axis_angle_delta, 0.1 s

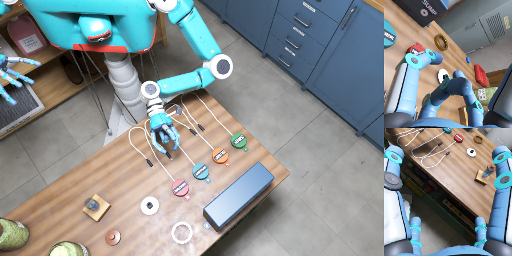R 387 -142 328, 24 81 -54, 78 -49 -39, 126, tips 0 -73 123, 72 0 123, 0 72 123, -72 0 123. L 507 318 151, 87 41 -27, 16 30 94, 66, tips 0 97 106, 18 0 123, 0 17 79, -18 0 123. Base. Camera 885 437 1086, -44 -4 -90, -8 100 -1

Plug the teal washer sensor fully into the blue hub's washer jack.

right position: 0.0 0.0 0.0
left position: -1.0 -0.6 -2.2; rotation: -0.22 0.84 0.50 10.1; gripper: 6.6; thumb: 0.0 0.1 0.0; index: 0.0 0.0 0.0; middle: 0.0 0.0 0.0; ring: 0.0 0.0 0.0
base: 0.0 0.0 0.0
